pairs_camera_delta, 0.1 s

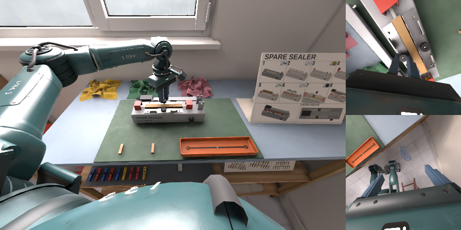R 419 19 169, -1 71 71, 95 22 -21, 110. L -41 -74 560, -1 70 71, -66 53 -53, 21. Base. Head 18 45. Camera 438, 0 -71 -71

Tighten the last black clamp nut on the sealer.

R: position x=+0 y=+0 z=+0 | L: position x=+0 y=+0 z=+0 rotation rx=+0.2 ry=-1.6 rz=-1.5 grip=-21 | base forward=+0 left=+0 turn_left=+0.0 | head pan=-0.1 tilt=-0.1
